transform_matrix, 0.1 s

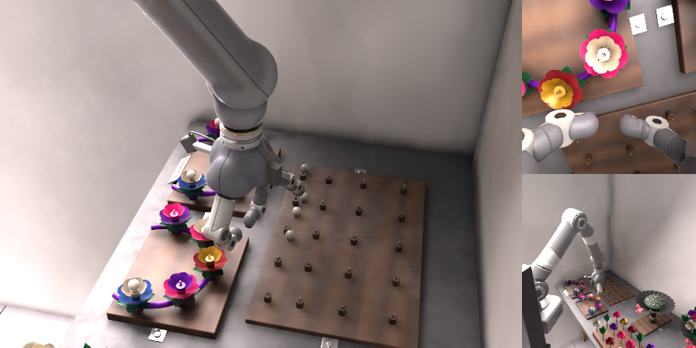R 498 -207 880, -1 0 -100, 90 43 -1, 20, tips 0 -23 158, 30 116 164, 0 21 160, -30 125 157. Base. Camera 125 -850 1565, 43 67 -61, 84 -54 0
matrix: -0.429 0.903 -0.010 0.498 0.903 0.429 0.004 -0.207 0.008 -0.007 -1.000 0.880; gripper: 0.020; thumb: 0.000 -0.023 0.158; index: 0.030 0.116 0.164; middle: 0.000 0.021 0.160; ring: -0.030 0.125 0.157
base: 0.000 0.000 0.000

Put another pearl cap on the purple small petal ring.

matrix: -0.202 0.979 -0.001 0.548 0.979 0.202 0.000 -0.205 0.001 -0.001 -1.000 0.875; thumb: 0.000 -0.022 0.158; index: 0.030 0.121 0.161; ring: -0.030 0.124 0.157
